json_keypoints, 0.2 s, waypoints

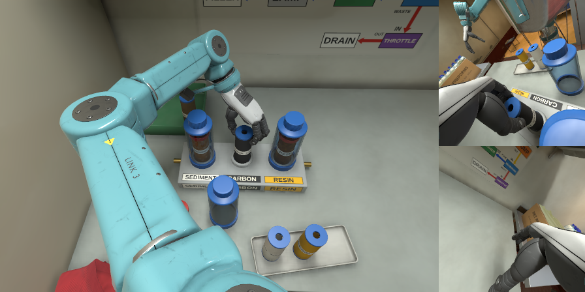R 460 -105 258, 0 0 -100, 100 0 0, 96, tips 15 -12 123, 21 106 124, 4 106 125. L 436 427 152, 0 0 -100, 0 100 0, 36, tips 16 -22 124, 21 -73 125, 4 -71 125. Base. Camera 71 256 671, 48 32 -82, 53 -85 -2
{"right": {"points": [460.4, -105.4, 378.0, 402.3, -105.5, 258.0, 518.3, -105.4, 258.0], "thumb": [15.0, -12.0, 123.1], "index": [21.2, 105.6, 124.3], "middle": [4.0, 106.3, 125.3]}, "left": {"points": [435.4, 426.9, 271.5, 435.7, 454.8, 151.6, 435.8, 399.1, 151.5], "thumb": [16.4, -21.6, 124.2], "index": [21.3, -73.3, 125.4], "middle": [4.2, -71.4, 124.8]}, "base": [0.0, 0.0, 0.000]}

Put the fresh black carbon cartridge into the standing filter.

{"left": {"points": [435.4, 426.8, 271.5, 435.8, 447.4, 151.5, 435.9, 406.4, 151.4], "thumb": [16.8, -36.6, 120.7], "index": [20.8, -62.3, 122.9], "middle": [4.2, -66.4, 123.3]}, "base": [0.1, -0.1, 0.000]}
